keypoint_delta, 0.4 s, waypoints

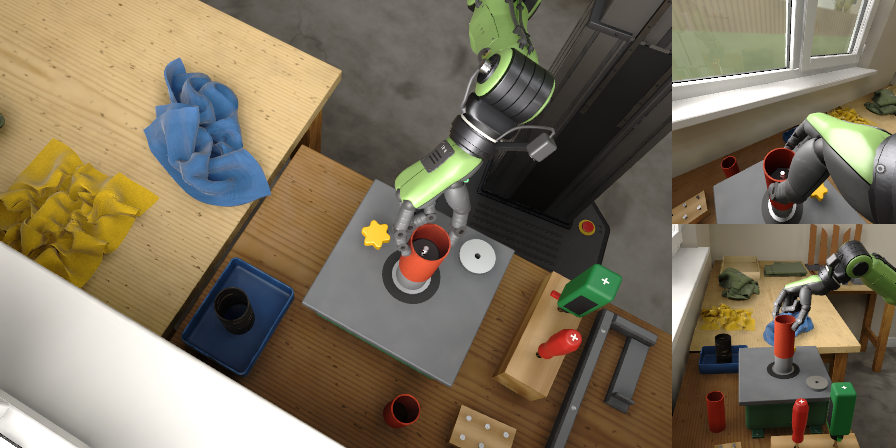R 153 716 265, 12 85 -51, -98 0 -21, 30, tips 15 16 124, 15 77 125, 6 44 63, -10 42 56. Base. Camera 1775, 4 93 37, 100 -4 0

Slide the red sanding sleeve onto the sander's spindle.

R498545501488500497519499501t501518497i501482497m500500500r500500500 B500500500
